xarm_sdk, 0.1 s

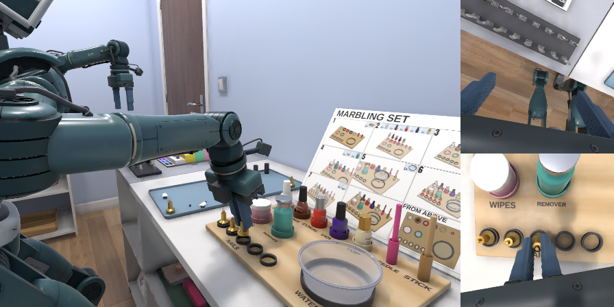R 340 -482 62, 29 2 -96, 5 -100 0, 11. L 393 223 263, 0 0 -100, 0 -100 0, 110. Base. Camera -37 -863 335, 65 72 -23, 74 -67 -1
right.set_servo_cartesian([339.5, -481.9, 62.0, -179.8, -17.0, 3.1])
right.set_gripper_position(84)
left.set_servo_cartesian([392.9, 223.3, 262.8, 180.0, 0.0, 0.1])
left.set_gripper_position(850)
base.move(0.0, 0.0, 0.0)

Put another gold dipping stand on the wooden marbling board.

right.set_servo_cartesian([339.9, -481.7, 60.9, -179.8, -17.0, 3.0])
right.set_gripper_position(0)
base.move(-0.1, -0.2, 0.0)
